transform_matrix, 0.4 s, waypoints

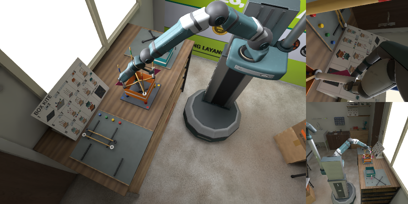R 442 -645 224, -20 -58 -79, 95 -32 0, 1, tips 15 33 125, 16 58 126, 5 41 65. Base. Camera 939 -212 1076, -43 -21 -88, -38 92 -3
matrix: 0.256 0.946 -0.200 0.442 0.749 -0.325 -0.577 -0.645 -0.611 -0.002 -0.792 0.224; gripper: 0.001; thumb: 0.015 0.033 0.125; index: 0.016 0.058 0.126; middle: 0.005 0.041 0.065
base: 0.000 0.000 0.000

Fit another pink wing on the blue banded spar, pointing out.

gripper: 0.016; thumb: 0.015 0.024 0.125; index: 0.015 0.069 0.126; middle: 0.006 0.042 0.070
base: 0.000 0.000 0.001
